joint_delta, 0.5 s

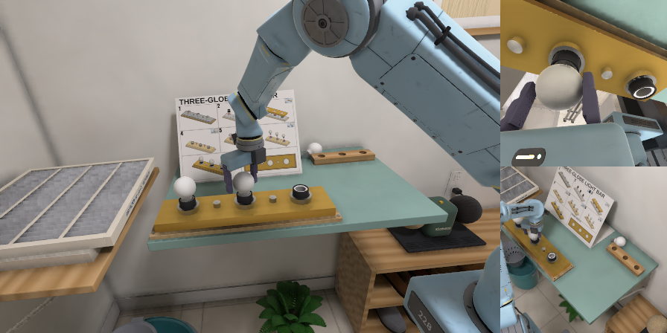R joints 20 44 -39 95 17 62 149, 447 -386 105, 0 -1 -100, -84 -55 0, 66. Torso joints 536. Camera 477 218 432, -4 -90 -43, -100 7 -6

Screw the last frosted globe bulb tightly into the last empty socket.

R512448497502455533440497
